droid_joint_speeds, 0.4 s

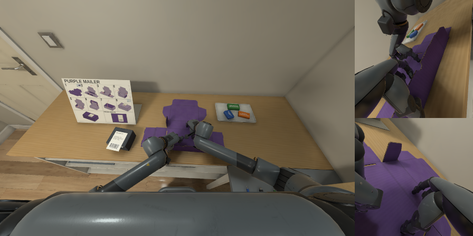R joints 15 37 -58 101 2 -53 56, 497 -88 18, 0 0 -100, 97 24 0, 50, tips 17 3 125, 28 95 125, 6 43 75, -13 40 67. L joints -4 30 -52 114 3 -46 17, 394 15 36, 8 -6 -99, -73 68 -10, 29, tips 18 -15 108, 27 -77 109, 6 -44 75, -13 -41 67. Torso joints 766. Base. Head 0 55. Camera 115 1 711, 58 0 -82, 0 -100 0

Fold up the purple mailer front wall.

[0.00, 0.00, 0.00, 0.00, 0.00, 0.00, 0.00, 0.45, -0.001, -0.019, -0.003, 0.000, 0.000, 0.000, 0.000, 0.000, 0.000, 0.000, 0.000, 0.000, 0.00, 0.00, 0.00, 0.00, 0.00, 0.00, 0.00, 0.73, -0.005, 0.000, 0.001, 0.000, 0.000, 0.000, 0.000, 0.000, 0.000, 0.000, 0.002, 0.012, 0.000, 0.000, 0.000, 0.000, 0.00, 0.00]
